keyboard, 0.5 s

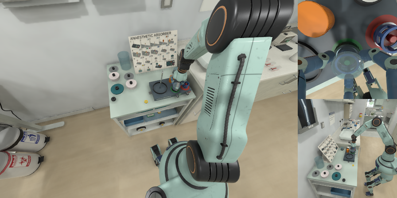R 211 596 482, 0 100 0, 69 0 -72, 49, tips 0 -33 146, 30 14 145, -27 19 146. Base. Head -20 59. Camera 681, 0 86 52, 100 0 0

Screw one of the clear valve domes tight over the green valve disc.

> a1 s1 e10 x15 index -4 6 0 middle -3 -6 0
